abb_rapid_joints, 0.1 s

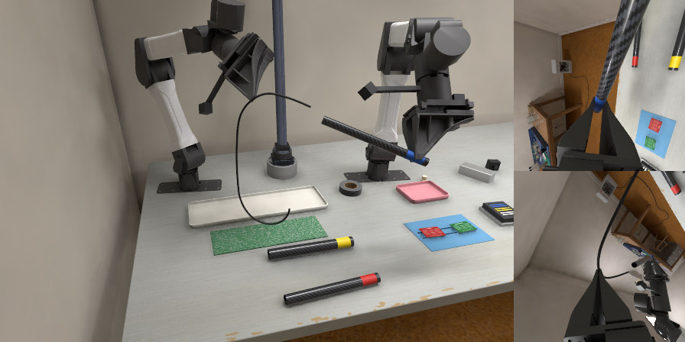R joints 45 -25 105 22 109 -39, 369 -111 1161, 89 41 -21, -44 60 -67, 2. L joints 12 0 84 57 94 98, 460 179 1067, 63 -7 -78, -78 3 -63, 15. Camera 989 -134 1325, -89 4 -46, 6 100 -3
T_ROB_R: MoveAbsJ [44.6,-25.0,105.3,22.4,109.1,-39.0], vmax, fine, tool0;
T_ROB_R: g_MoveTo 1.7;
T_ROB_L: MoveAbsJ [12.5,0.0,83.8,57.2,93.8,97.9], vmax, fine, tool0;
T_ROB_L: g_MoveTo 15.0;

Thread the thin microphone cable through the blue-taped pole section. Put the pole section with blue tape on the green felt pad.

T_ROB_R: MoveAbsJ [49.0,-26.0,110.5,17.3,116.6,-38.4], vmax, fine, tool0;
T_ROB_R: g_MoveTo 0.0;
T_ROB_L: g_MoveTo 5.0;
